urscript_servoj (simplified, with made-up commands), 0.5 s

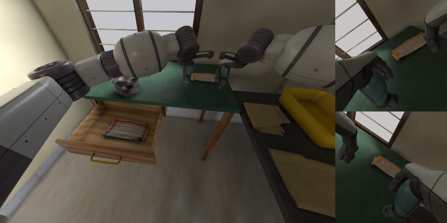R joints 133 51 -97 102 -117 64 -121, 847 -217 900, 2 3 -100, 100 0 2, 49, tips 21 23 154, 30 93 155, 6 93 155. L joints 118 26 -77 96 49 -84 67, 848 -32 901, 2 -3 -100, -100 2 -2, 49, tips 21 -23 153, 30 -93 154, 6 -93 154. Torso joints 291. Base. Head 7 46. Camera 254 10 1242, 69 8 -72, 12 -99 0
right: servoj([2.3131, 0.8961, -1.6867, 1.7889, -2.0436, 1.1241, -2.1071])
right: rq_move(149)
right: set_thumb([0.021, 0.023, 0.154])
right: set_index([0.030, 0.093, 0.155])
right: set_middle([0.006, 0.093, 0.155])
left: servoj([2.0552, 0.4557, -1.3416, 1.6816, 0.8634, -1.4632, 1.1731])
left: rq_move(149)
left: set_thumb([0.021, -0.023, 0.153])
left: set_index([0.030, -0.093, 0.154])
left: set_middle([0.006, -0.093, 0.154])
set_torso([0.291])
set_base([0.000, 0.000, 0.0000])
set_head([0.1188, 0.8000])

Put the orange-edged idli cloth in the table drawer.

right: servoj([2.3021, 0.8086, -1.6924, 1.4814, -1.9336, 1.0190, -2.3306])
right: rq_move(148)
left: servoj([2.0900, 0.2806, -1.3588, 1.3397, 0.8678, -1.3545, 1.0576])
set_torso([0.287])
